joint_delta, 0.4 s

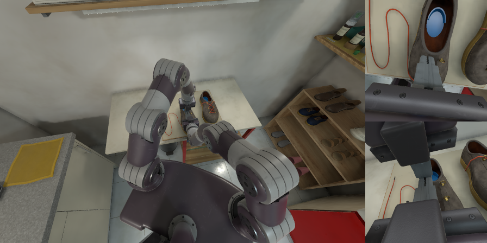R joints -46 35 72 56 18 -56 -5, 488 169 1041, 82 49 -30, 51 -86 -1, 2. L joints -2 38 25 84 -8 27 -140, 516 185 1038, 10 5 -99, 51 -86 1, 2. Torso joints 882. Base. Camera 8 25 1744, 50 18 -84, 34 -94 0

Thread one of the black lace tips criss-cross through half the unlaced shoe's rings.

R501500501501499499501498 L499501499498501502500524 B500500500
